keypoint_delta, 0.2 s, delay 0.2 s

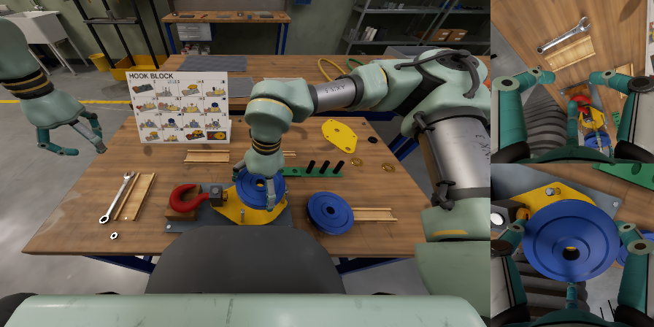R 45 395 254, 0 100 0, 97 0 -26, 131, tips 0 -76 146, 62 35 147, -64 36 147. L -407 306 313, 1 100 0, -9 0 100, 57, tips 0 36 138, 32 -18 138, -32 -18 138. Base. Head 0 50. Camera 1361, 0 77 64, 100 0 0

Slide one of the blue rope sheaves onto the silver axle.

R503507499510498499481503507t499545501i454467496m552461494 L500500500500500495499500504t500500500i500500500m499500500 B500500500
